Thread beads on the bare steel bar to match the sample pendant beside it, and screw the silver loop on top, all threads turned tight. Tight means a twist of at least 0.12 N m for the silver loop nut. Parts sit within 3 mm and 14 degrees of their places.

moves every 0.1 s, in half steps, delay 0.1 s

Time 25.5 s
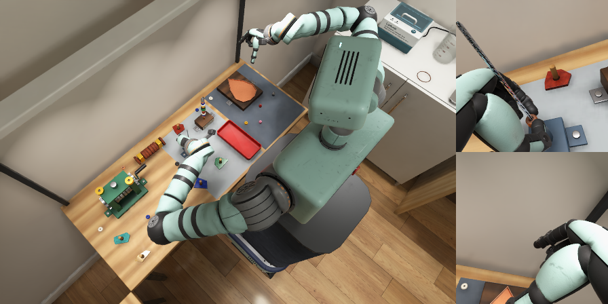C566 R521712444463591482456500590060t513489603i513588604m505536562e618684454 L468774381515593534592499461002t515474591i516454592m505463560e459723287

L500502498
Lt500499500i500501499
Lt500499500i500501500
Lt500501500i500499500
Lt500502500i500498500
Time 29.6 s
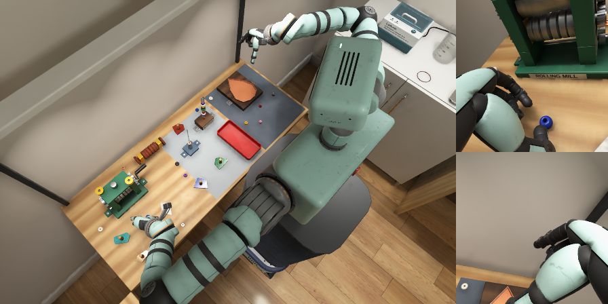C566 R521712444463591482456500590060t513489603i513588604m505536562e618684454 L432783307500593537600500500017t514481591i514440592m505464562e467689242

L501520508
L502512506
L502506504
L502500500500498500500
hold
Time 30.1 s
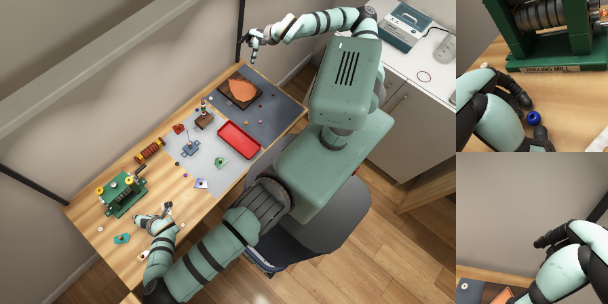C566 R521712444463591482456500590060t513489603i513588604m505536562e618684454 L432787309499593537600501501017t514481591i514440592m505464562e467694243

Lt500497500i500503500
Lt500495500i500505500
Li500505500
Li500505500
Li501505500
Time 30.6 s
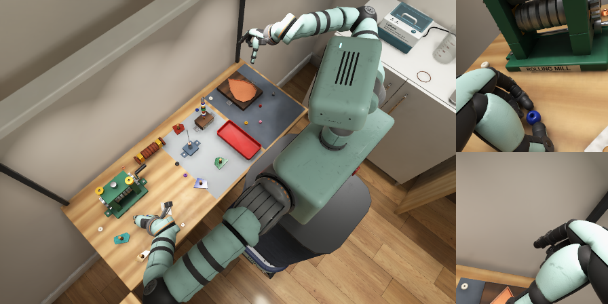C566 R521712444463591482456500590060t513489603i513588604m505536562e618684454 L432787309499593537600500501009t514476591i514445592m505464562e467694243

Lt501498500i501505500
Lt501498500i501505500
Lt500497500i500505500
Lt500501500i500501500
Lt500500499i500501499m500500499
Lm500500498
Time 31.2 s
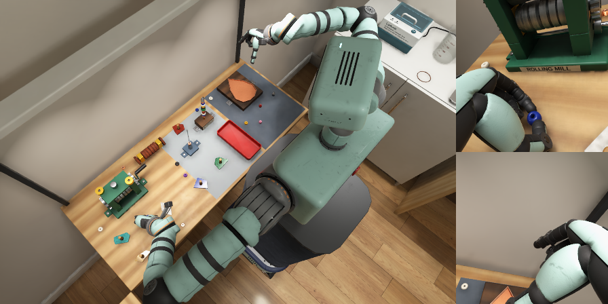C566 R521712444463591482456500590060t513489603i513588604m505536562e618684454 L432787309499593537600501501006t515475591i515451592m505464562e467694243

Lt500498499i500502499
Lm500500498
hold
hold
L502474502m500500499
L507452510500502500500
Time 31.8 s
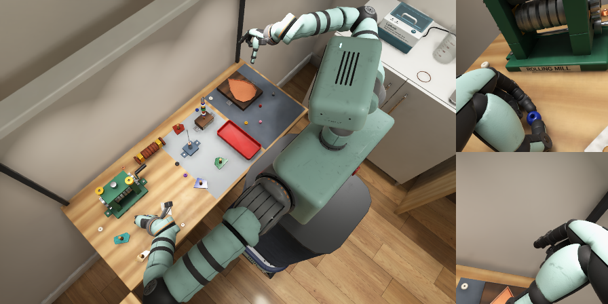C566 R521712444463591482456500590060t513489603i513588604m505536562e618684454 L432786309499593537600500501005t515475590i515451592m505463560e467692242

L521440535500508500500
L533436562500512500500
L542438575500514500500
L544442581500516500500e480496524
L544444583502516500500
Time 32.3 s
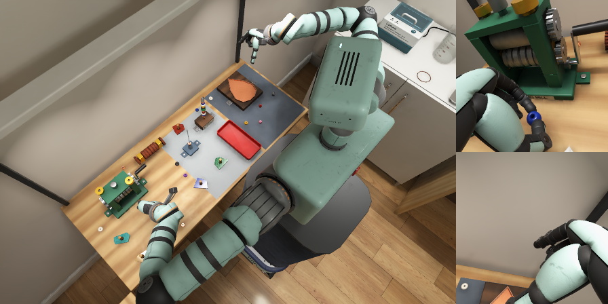C566 R521712444463591482456500590060t513489603i513588604m505536562e618684454 L439771323502593537600501492005t515475590i515451592m505463559e463687246

L544444583502516498500
L546444583500516498500
L546442583500516500500
L544442581502516500500
L544444581502516500500
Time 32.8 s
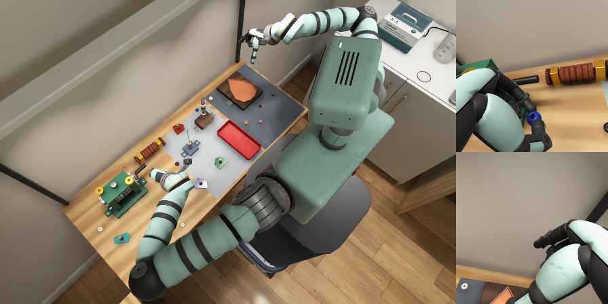C566 R521712444463591482456500590060t513489603i513588604m505536562e618684454 L451756346508593536597500477005t515475590i515451592m505463559e457693257

L544444583500514500500e469526572
L544444583500514500500
L544448581502516500500
L544456577502514500500
L535480562500510500500
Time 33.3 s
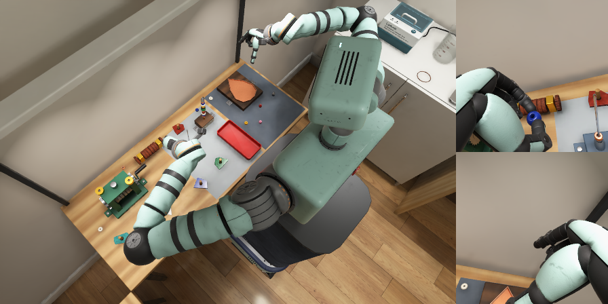C566 R521712444463591482457500590060t513489603i513588604m505536562e618684454 L463742369514593535593500463005t515475590i515451592m505463559e450700279

L523504542
L512508521
hold
hold
hold
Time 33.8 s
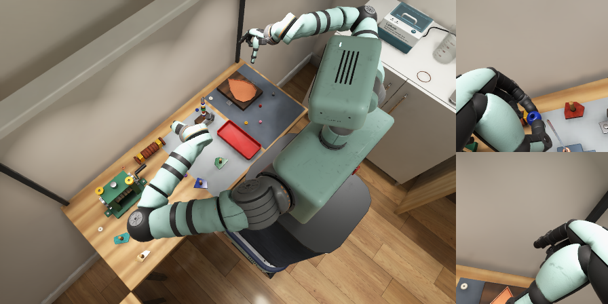C566 R521712444463591482456500590060t513489603i513588604m505536562e618684454 L467742378515593534592500460005t515475590i515451592m505463559e450704286

hold
hold
L500498498
hold
L500498498
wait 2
L504498506
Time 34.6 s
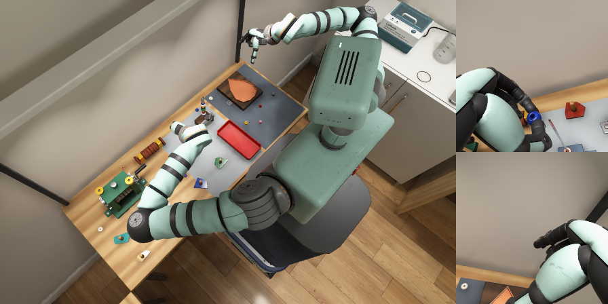C566 R521712444463591482456500590060t513489603i513588604m505536562e618684454 L467742377515593534592500460005t515475590i515451592m505463559e450704286

L509500513
L509502513
L505502508
L502502502
L502504500
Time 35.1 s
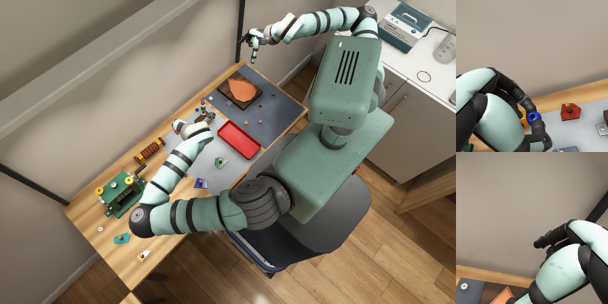C566 R521712444463591482456500590060t513489603i513588604m505536562e618684454 L468743380515593534592500460005t515475590i515451592m505463559e450706289

L502508498
L502510498
L502518498
L502528498
L502538498
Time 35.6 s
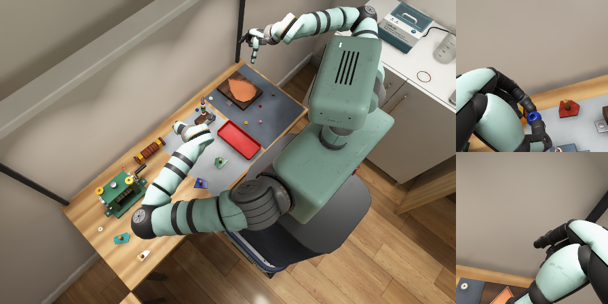C566 R521712444463591482456500590060t513489603i513588604m505536562e618684454 L468748380515593534592500460005t515475590i515451592m505463559e451709288

L502548498e510520495
L500560500e512526495
L502568498e516532495
L502562498
L502550498
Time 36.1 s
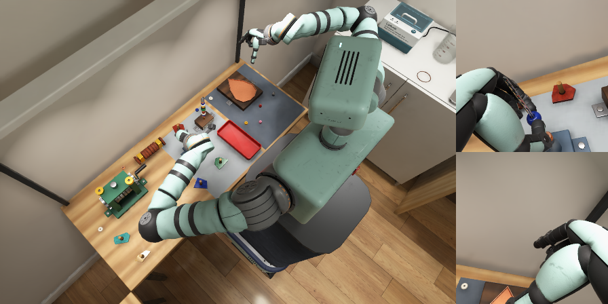C566 R521712444463591482456500590060t513489603i513588604m505536562e618684454 L468765380515593534592500460005t515475590i515451592m505463559e455717287

L502536498
L500520498
L500512498
L502506498
L502502498
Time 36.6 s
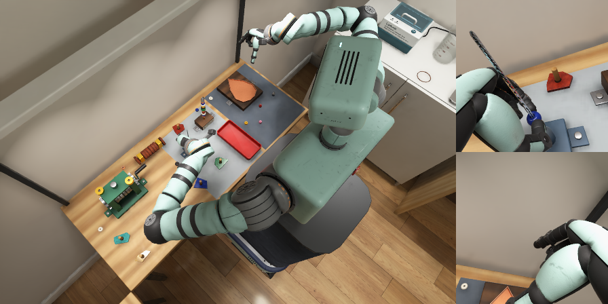C566 R521712444463591482456500590060t513489603i513588604m505536562e618684454 L468772380515593534592500460005t515475590i515451592m505463559e457720287

hold
Lt500499500i500501500
Lt500501500i500499500
Lt500502500i500498500
Lt500502500i500498500
